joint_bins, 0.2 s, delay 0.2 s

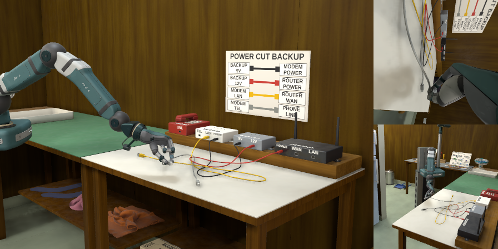R joints 22 52 86 -23 -55, 753 -300 74, 36 -67 -65, 93 33 17, 1, tips 14 34 125, 16 55 126, 6 45 64. Torso joints 575. Base. Camera 737 -1742 453, 5 98 -17, 100 -6 -1

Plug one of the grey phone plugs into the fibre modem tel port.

128 127 129 128 128 0 128 128 128 128 128 128 128 128 128 128 126 128 133
